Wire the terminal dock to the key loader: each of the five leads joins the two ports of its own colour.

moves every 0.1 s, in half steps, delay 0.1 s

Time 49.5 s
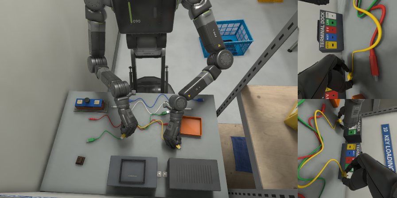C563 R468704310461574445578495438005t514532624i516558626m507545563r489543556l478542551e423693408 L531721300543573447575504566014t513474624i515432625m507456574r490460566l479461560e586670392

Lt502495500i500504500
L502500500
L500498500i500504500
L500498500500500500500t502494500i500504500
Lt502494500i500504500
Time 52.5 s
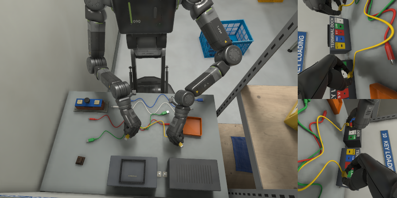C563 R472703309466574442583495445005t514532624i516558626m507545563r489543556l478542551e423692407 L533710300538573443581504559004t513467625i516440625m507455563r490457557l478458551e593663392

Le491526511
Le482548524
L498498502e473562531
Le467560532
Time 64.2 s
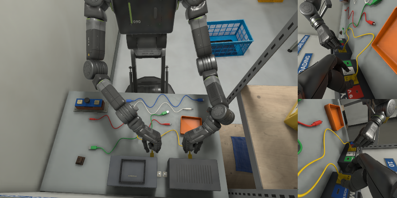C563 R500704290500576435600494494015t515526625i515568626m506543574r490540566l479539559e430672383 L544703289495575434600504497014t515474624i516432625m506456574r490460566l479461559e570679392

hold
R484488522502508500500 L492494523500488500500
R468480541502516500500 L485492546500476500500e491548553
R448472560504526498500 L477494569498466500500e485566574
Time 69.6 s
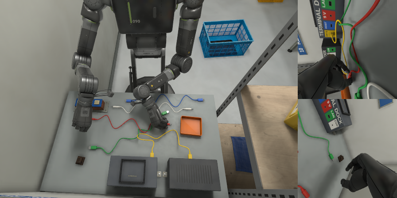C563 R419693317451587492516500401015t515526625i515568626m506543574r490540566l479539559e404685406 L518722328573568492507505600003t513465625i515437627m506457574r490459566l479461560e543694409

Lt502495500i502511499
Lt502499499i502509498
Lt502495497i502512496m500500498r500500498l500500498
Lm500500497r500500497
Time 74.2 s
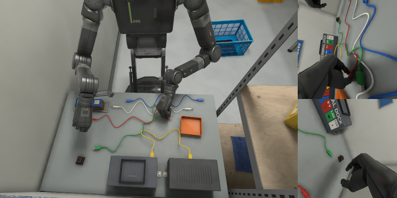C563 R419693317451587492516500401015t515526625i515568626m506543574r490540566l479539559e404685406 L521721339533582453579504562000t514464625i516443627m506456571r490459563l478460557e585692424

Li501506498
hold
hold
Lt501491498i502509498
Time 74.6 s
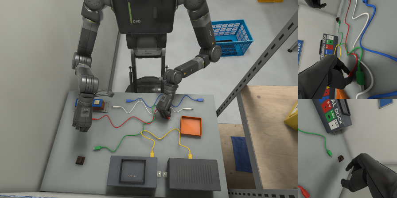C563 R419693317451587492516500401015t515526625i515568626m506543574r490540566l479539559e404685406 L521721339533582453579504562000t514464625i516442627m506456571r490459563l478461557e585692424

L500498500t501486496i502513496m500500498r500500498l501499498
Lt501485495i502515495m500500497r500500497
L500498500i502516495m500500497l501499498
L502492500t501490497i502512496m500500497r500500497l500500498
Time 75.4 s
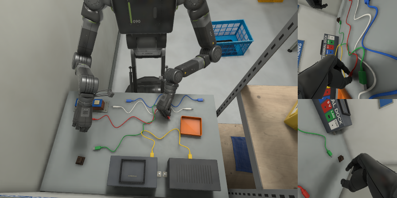C563 R419693317451587492516500401015t515526625i515568626m506543574r490540566l479539559e404685406 L521718339533582453579504562000t514463625i516443627m506456566r490459559l479460553e586692422

L500468502
L500478502
L500490502
hold
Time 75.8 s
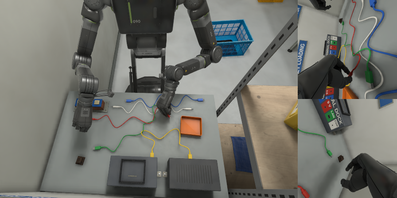C563 R419693317451587492516500401015t515526625i515568626m506543574r490540566l479539559e404685406 L521713339533582453579504562000t514462625i516442627m506456566r490458559l479460553e586691421

hold
hold
L500512502
L500526504
L499536506500502500500
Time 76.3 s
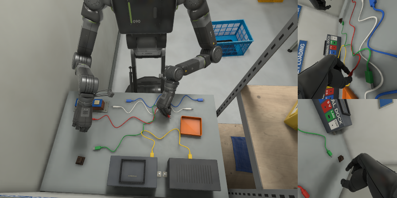C563 R419693317451587492516500401015t515526625i515568626m506543574r490540566l479539559e404685406 L521716339533582453579504562000t514462625i516442627m506456566r490458559l479460553e586691422

L499532506
L498520504
L500508502
hold
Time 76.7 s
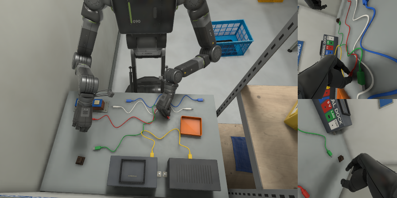C563 R419693317451587492516500401015t515526625i515568626m506543574r490540566l479539559e404685406 L521720340532582452579504561000t514462625i516442627m506456566r490458559l479460553e586692424

hold
hold
L500502502t500493498i501508498m500500501l500500501
L500506502t500494498m500500502r500500501
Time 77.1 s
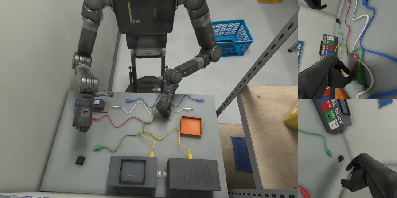C563 R419693317451587492516500401015t515526625i515568626m506543574r490540566l479539559e404685406 L521720340532582452579504561000t514462625i516442627m506456566r490458559l479460554e586692424

L502506500
L502504498
L502504502
L500504504t500494498m500500501r500501501l501500501
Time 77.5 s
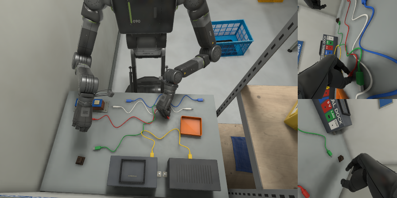C563 R419693317451587492516500401015t515526625i515568626m506543574r490540566l479539559e404685406 L521721340532582452579504561000t514463625i516442627m506456568r490458560l478460554e585692424

L502504502t500495499i501507498
R502498500 L502502498m500500502r500501502
L502502500t501496499l500501501
L500502502i501506498m500500502
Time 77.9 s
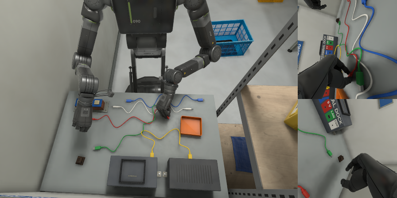C563 R419693317451587492516500401015t515526625i515568626m506543574r490540566l479539559e404685406 L521721340532582452579504561000t514463625i516443627m506456569r490459562l479460556e585692424

Lr500500501l500501501
L502502502l500500501
Lm500500501
Lr500500501
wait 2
Lt501491497i501509497
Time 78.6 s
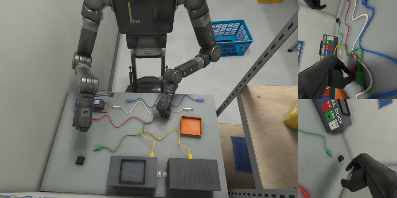C563 R419693317451587492516500401015t515526625i515568626m506543574r490540566l479539559e404685405 L521721340532582452579504561000t514463625i516442627m506456571r490460563l478460557e586692424

Lt502487496i502514496m500500498r500499498l501500498
Lt502485495i503516495m500500497r500500497
L502500502m500500497l501499498
L502494502t502487496m500500497r499500497l500499498
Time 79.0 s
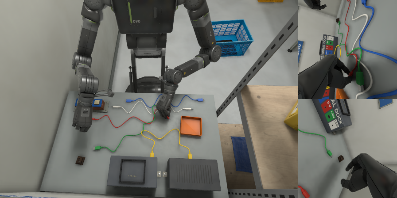C563 R419693317451587492516500401015t515526625i515568626m506543574r490540566l479539559e404685405 L521721340532582452579505561000t514462624i516442627m506456569r491459561l479460555e586692424

L500486502m500500497l500500498
L500476502t501489496i501514495m500500497r500499497l500500498
L500468500t501492498i501510497m500500497l500499498
L500466500t501494498i501509497m500499499r500499499l500499499
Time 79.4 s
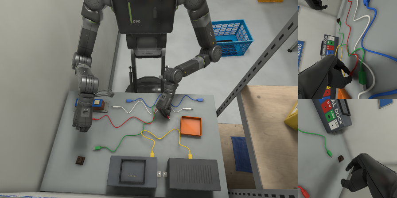C563 R419693317451587492516500401015t515526625i515568626m506543574r490540566l479539559e404685405 L521718340532582453579504561000t514462625i516443627m507456565r490459558l479460553e586692423

L500466502t501492498
L502478502m500500502r500500501l500500501
hold
hold
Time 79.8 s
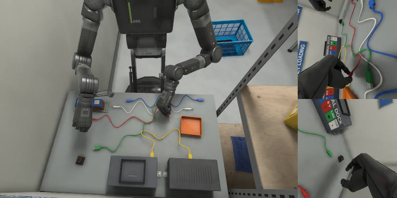C563 R419693317451587492516500401015t515526625i515568626m506543574r490540566l479539559e404685405 L521713340532582453579504561000t515462625i516442627m507456566r490459559l478459553e586691421

L500498502
hold
L498506502
L498520502
L496532504
L496536504
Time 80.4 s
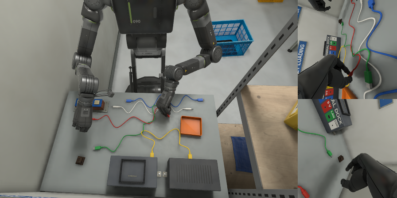C563 R419693317451587492516500401015t515526625i515568626m506543574r490540566l479539559e404685406 L521716340532582453579504561000t515462625i516442627m507456566r490458559l478459553e586692423

L498528504
hold
hold
L500500502
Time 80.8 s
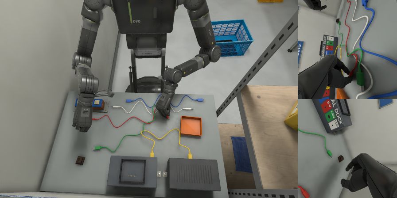C563 R419693317451587492516500401015t515526625i515568626m506543574r490540566l479539559e404685406 L520720340532582452579504561000t515463625i516442627m507456566r490458559l478459553e585692424

hold
L500500502t500493498i501508498m500500501r500500501l501501501
L500502502t500494498
L500506502
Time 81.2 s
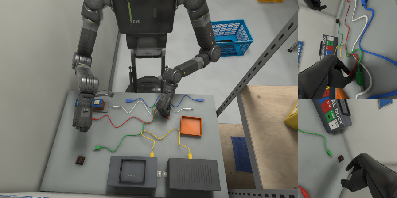C563 R419693317451587492516500401015t515526625i515568626m506543574r490540566l479539559e404685405 L520721340532582452579504561000t514462625i516442627m507456567r490459559l479459554e585693424

L502508500m500500501r500500501l500500501
hold
L502506502t501494498i501507498
L500506504t501495499m500500501r500500501l500500501
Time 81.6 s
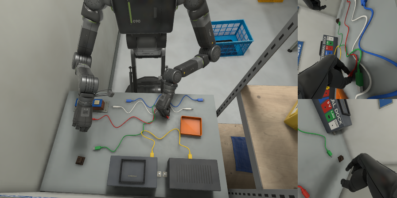C563 R419693317451587492516500401015t515526625i515568626m506543574r490540566l479539559e404685406 L520721340532582452579505561000t514463625i516443627m507456568r490459560l478460555e585693424

L502506502m500500502r500500502
L504506500l501501502
L502506500t501496499i501506498
L500506502m500500501r500501501
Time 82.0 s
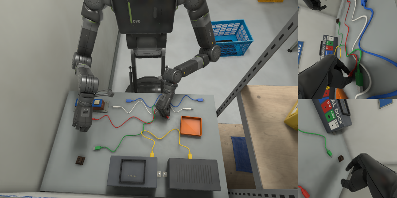C563 R419693317451587492516500401015t515526625i515568626m506543574r490540566l479539559e404685406 L520721340532582452579505561000t514463625i516442627m507456570r490459562l479461556e585693425

hold
L502504502m500500501
hold
Ll500500501
Lr499500501
hold
Lm500500501
Lt501491497i501510497
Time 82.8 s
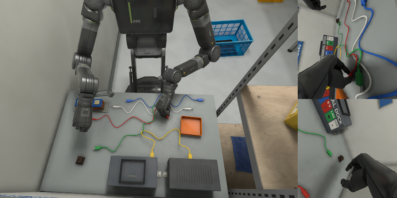C563 R419693317451587492516500401015t515526625i515568626m506543574r490540566l479539559e404685406 L520721340532582452579505561000t514463625i516442627m507456571r490460564l479461558e585693425

Lt502487496i502514496m500500498r500499498l500499498
Lt502485495i503516495m500500497r500500497
Lm500500497l501499498
L502500502t502487496m500500497r500500497l501499498
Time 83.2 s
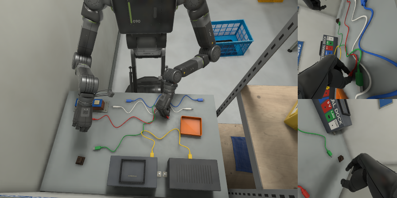C563 R419693317451587492516500401015t515526625i515568626m506543574r490540566l479539559e404685405 L520721340532582452579505561000t514462624i516442627m507456569r490459561l479460556e585693425

L502492502m500500497l501499498
L500482502
L500470500t502489496i502514495m500500497r500499497l500500498
L500464500t501492498i501510497l500500498
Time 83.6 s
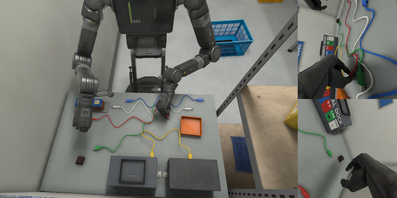C563 R419693317451587492516500401015t515526625i515568626m506543574r490540566l479539559e404685405 L520719340532582453579504561000t514462625i517443627m507456566r490459559l479459554e585692424

L500464500t501493498i500509497
L502472502m500500501r500499501l501500500
Lt501492497m500500502l500500501
Lr500500502
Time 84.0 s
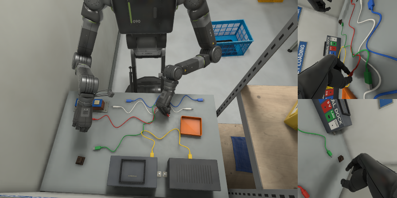C563 R419693317451587492516500401015t515526625i515568626m506543574r490540566l479539559e404685405 L520713340532582452579504561000t514463625i516443627m507456565r490458558l479459553e586691422

L500498502
hold
L500498500500498500500t501493498i502508498m500500501l501501501
L502504500498488498500i501508498
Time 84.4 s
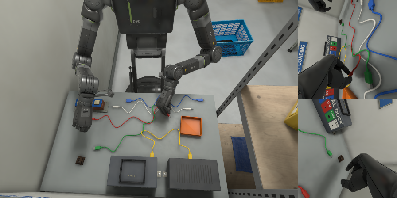C563 R419693317451587492516500401015t515526625i515568626m506543574r490540566l479539559e404685405 L520713340532582453579504561000t514463624i516443627m507456566r490458559l478459553e585691422

L504510500496478496500m500500501r500500501e472516505
L506516499493468495500m500500501l500500501e459522510
L508516497493462493500
L508516497493458491500
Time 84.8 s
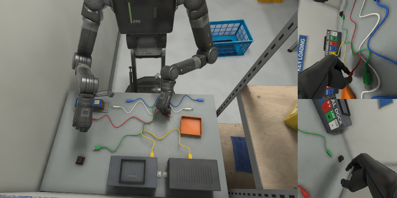C563 R419693317451587492516500401015t515526625i515568626m506543574r490540566l479539559e404684405 L522716340543579457566504575000t514463624i516443627m507456567r490458560l478460555e578695423

L508518499493460491500
L506522499493466491500
L502524500493476491500
L500516502495486492500
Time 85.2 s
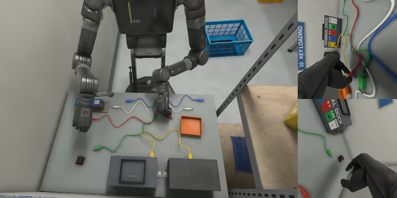C563 R419693317451587492516500401015t515526625i515568626m506543574r490540566l479539559e404684406 L523720340557575465548504588000t514463624i516443627m507456568r490458560l478460555e569699425

L500506502
hold
hold
hold
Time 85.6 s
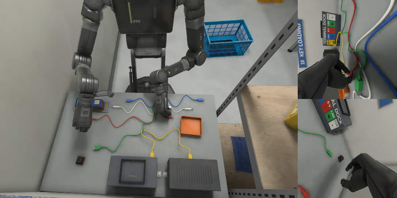C563 R419693317451587492516500401015t515526625i515568626m506543574r490540566l479539559e404684406 L523721340559573466546505589000t514463624i516443627m507456568r490458560l478460555e567699425

hold
L502500500
hold
hold
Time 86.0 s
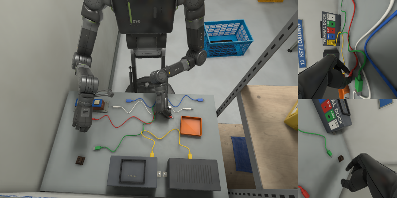C563 R419693317451587492516500401015t515526625i515568626m506543574r490540566l479539559e404684406 L523721340559573466546505589000t514463624i516443627m507456568r490458560l478460555e567699425

L502500502
hold
hold
L502502502t500493498
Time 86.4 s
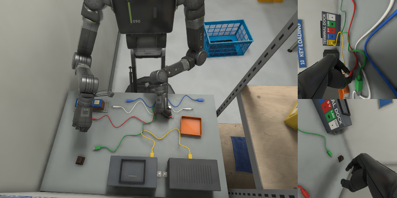C563 R419693317451587492516500401015t515526625i515568626m506543574r490540566l479539559e404684406 L523721340559573466546505589000t514463624i516443627m507456568r490458560l478460555e567699425

L502504502t500494499
L504506500t500495499i501507498m500500501r500501501
Lt501495499l501500501
L502504502m500500502r500501502
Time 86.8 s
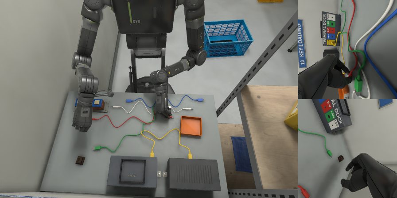C563 R419693317451587492516500401015t515526625i515568626m506543574r490540566l479539559e404684406 L523721340559573465546505589000t513463625i516443627m507456568r490459561l478460555e567699425

L500504502t502495499i501506498
L502504502t502496499m500500502l500501501
L506504499r500500501
L504504500l500500501
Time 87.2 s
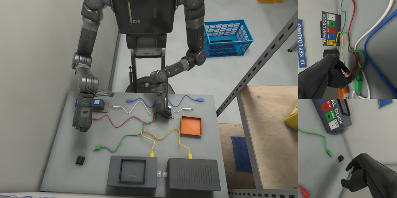C563 R419693317451587492516500401015t515526625i515568626m506543574r490540566l479539559e404684406 L523721340559573465546505589000t514463625i516442627m507456570r490460562l479461556e567699425

L502504502
hold
Lm500500501
hold
Lr500500501l500500501
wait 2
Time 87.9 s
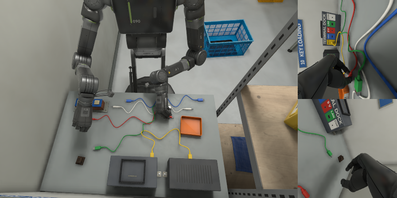C563 R419693317451587492516500401015t515526625i515568626m506543574r490540566l479539559e404684406 L523721340559573465546505589000t514463625i516442627m507456571r490459564l478460558e567699425

L500506498497492494500t501498499i501503499
L500508498495486488500t500499500i500501500r500500499l500500499
L500508498497486488500t500501500i500499500
L502508498t501501500i500497500
Lt501502500i500496500
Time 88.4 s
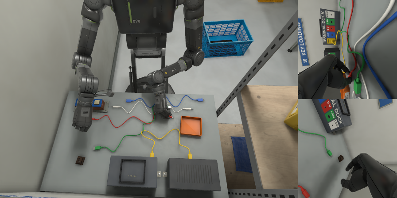C563 R419693317451587492516500401015t515526625i515568626m506543574r490540566l479539559e404684406 L523721340565568468540505592001t513465625i516442627m507456571r490459563l478460557e563700424

L504508500t501502500i500495500
Lt501505500i499491500m500500501r500500501l500500501
Lt502505499m500500502r500500502
Lt503506499i499492500l500500502
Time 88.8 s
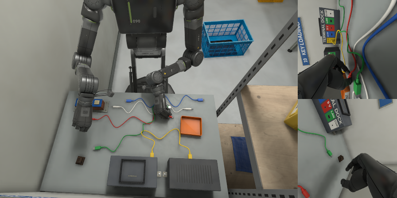C563 R419693317451587492516500401015t515526625i515568626m506543574r490540566l479539559e404684406 L523722340566568468539505592003t513467624i516441625m507456572r490459563l478460557e563700424

Lt503506500r500500502
Li499493501m500501501l501500501
Lt503498501i500499501l501501501
Lt502498501i500500501
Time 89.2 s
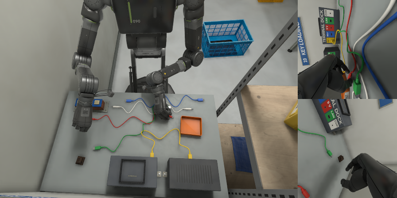C563 R419693317451587492516500401015t515526625i515568626m506543574r490540566l479539559e404684406 L523722339566568468539505592006t513469623i515438624m507456574r490459566l479460559e563700424

Lt502497501i500501501
Lt502496501i500503501
Lt502495500i500504500
Lt502494500i501505500
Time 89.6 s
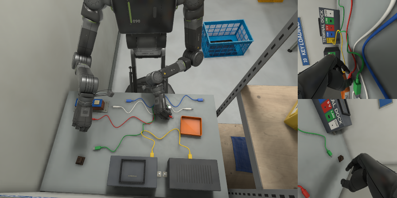C563 R419693317451587492516500401015t515526625i515568626m506543574r490540566l479539559e404684406 L523722340566568468539505592004t513467625i515439626m507457574r490460566l479461560e562700424

Lt502493500i501507500
Lt502494500
L504508502t502498499
Lt502493497i501507497m500500499r500500499l500500499
